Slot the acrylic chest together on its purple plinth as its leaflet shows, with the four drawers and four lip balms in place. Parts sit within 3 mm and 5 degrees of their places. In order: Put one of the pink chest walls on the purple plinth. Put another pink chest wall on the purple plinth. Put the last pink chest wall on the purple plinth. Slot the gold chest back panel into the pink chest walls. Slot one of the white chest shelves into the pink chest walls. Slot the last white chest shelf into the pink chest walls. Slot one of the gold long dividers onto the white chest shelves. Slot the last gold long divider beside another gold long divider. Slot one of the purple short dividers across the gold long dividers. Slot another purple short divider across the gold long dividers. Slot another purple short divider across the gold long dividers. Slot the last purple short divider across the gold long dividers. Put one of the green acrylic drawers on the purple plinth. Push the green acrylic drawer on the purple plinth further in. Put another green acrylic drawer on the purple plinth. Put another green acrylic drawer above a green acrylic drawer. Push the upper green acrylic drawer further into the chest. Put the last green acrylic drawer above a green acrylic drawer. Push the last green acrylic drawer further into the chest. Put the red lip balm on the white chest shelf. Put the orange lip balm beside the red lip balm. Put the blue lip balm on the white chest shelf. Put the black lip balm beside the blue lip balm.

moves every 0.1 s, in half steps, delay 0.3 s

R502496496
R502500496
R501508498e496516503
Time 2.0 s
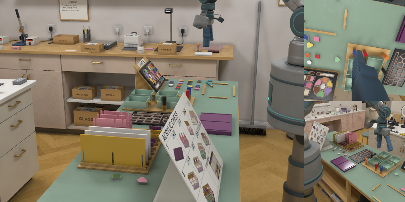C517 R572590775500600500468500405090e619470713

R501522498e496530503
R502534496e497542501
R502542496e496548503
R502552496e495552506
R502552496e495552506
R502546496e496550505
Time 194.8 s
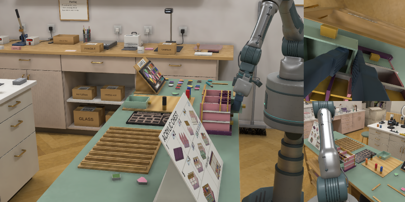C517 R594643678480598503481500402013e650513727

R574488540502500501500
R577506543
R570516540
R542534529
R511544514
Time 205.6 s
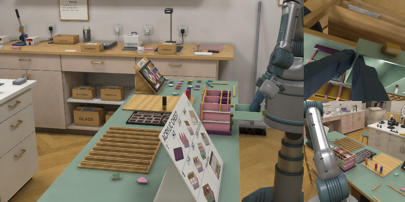C517 R610646672460591508481500402002e663512720

hold
R501496503
R494496504
R487496505
R482498505
R482498505
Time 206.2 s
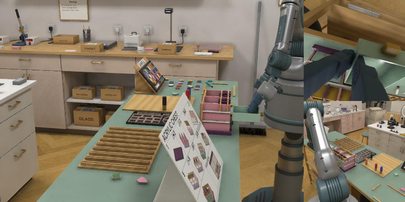C517 R609646673460591508481500402002e662513720

R489496504499500502500
hold
hold
hold
R482498505
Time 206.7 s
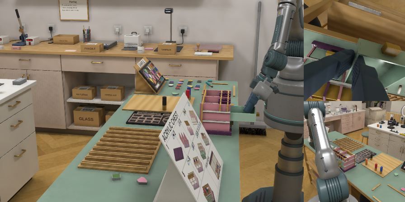C517 R605646673460591508481500402002e660513720

R463498509
R447498513
R446496512
R455498510
R468498507
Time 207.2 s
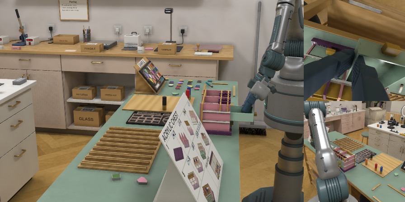C517 R600646674460591508481500402002e657514721

R485498504
R496498503500498500510
R502498501500500500507
hold
hold
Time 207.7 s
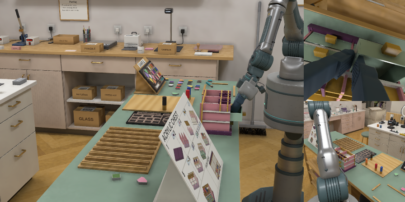C517 R591647676460591507481500402002e653515722

R504494502
R505478498
R510462494
R523448484499498497500
R537448478498500490500
